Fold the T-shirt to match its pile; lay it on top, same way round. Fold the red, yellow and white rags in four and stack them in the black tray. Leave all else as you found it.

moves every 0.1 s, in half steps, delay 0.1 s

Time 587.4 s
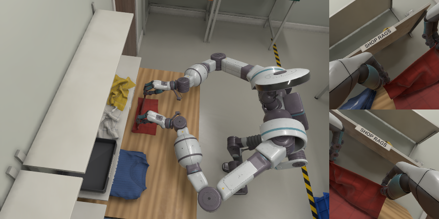C553 R498823521431572501428431501000t523557652i531573654m505565654e630820606 L492823463432572513571569486000t517441651i535440654m506427653e583809342

R536526496 L534526495498500498500
R535524498501500496500 L536524496499500496500
R533524497499500496500 L535524498e510508490
R532522495 L533524497e510508492
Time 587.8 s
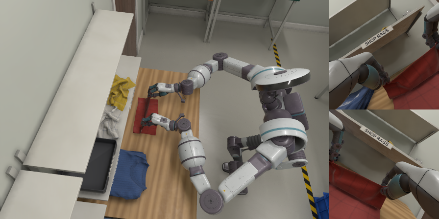C553 R505828520433574501426433501000t523557652i531573654m505565654e635821609 L500828463434574513572568486000t517441651i535440654m506427653e586812340

R530522496500500498500 L528522496498500498500e510508494
R527522498501500496500 L526520495499500496500e510510494
R525520497 L525520497e507508495
R523520497499500496500 L525522497498500498500m500504498e507508495
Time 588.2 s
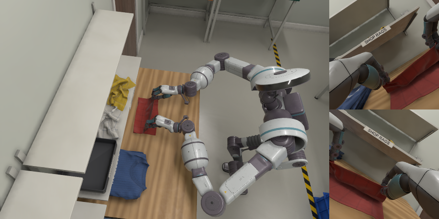C553 R512833519434575501425434501000t523557652i531573654m505565654e639822610 L506833462435575513574566486000t517441651i535440654m506427653e588814338

R523518497 L523518497498500498500e507506495
R519516496500500498500 L521516499
R517514498500500498500 L517514498500500498500
R513510499 L513512499
